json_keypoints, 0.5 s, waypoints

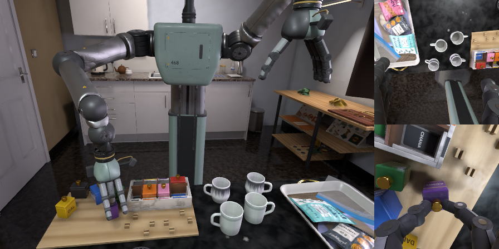R 569 -230 832, 6 3 -100, 83 55 7, 13, tips 0 -16 145, 23 102 130, 0 14 146, -23 100 132. L 567 291 1255, 0 0 -100, 0 -100 0, 126, tips 0 76 145, 23 -74 147, 0 -74 147, -23 -74 147. Base. Camera 1136 40 1322, -93 -3 -35, -4 100 2
{"right": {"points": [562.0, -233.7, 951.9, 555.6, -239.1, 831.1, 582.8, -221.2, 833.3], "thumb": [0.0, -16.0, 145.0], "index": [23.0, 101.7, 129.9], "middle": [0.0, 14.4, 146.3], "ring": [-23.0, 99.6, 131.9]}, "left": {"points": [567.4, 291.3, 1375.2, 567.1, 218.2, 1255.2, 567.1, 364.3, 1255.2], "thumb": [0.0, 75.7, 144.9], "index": [23.0, -74.1, 146.5], "middle": [0.0, -74.1, 146.5], "ring": [-23.0, -74.0, 146.5]}, "base": [0.0, 0.0, 0.000]}

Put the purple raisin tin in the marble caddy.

{"right": {"points": [555.9, -226.7, 996.2, 555.0, -228.7, 875.8, 571.1, -216.9, 877.1], "thumb": [0.0, -5.0, 140.3], "index": [23.0, 89.4, 139.5], "middle": [0.0, -1.1, 139.9], "ring": [-23.0, 86.2, 140.7]}, "left": {"points": [567.6, 291.3, 1375.2, 567.3, 218.0, 1255.3, 567.3, 364.1, 1255.1]}, "base": [-0.1, -0.1, 0.000]}
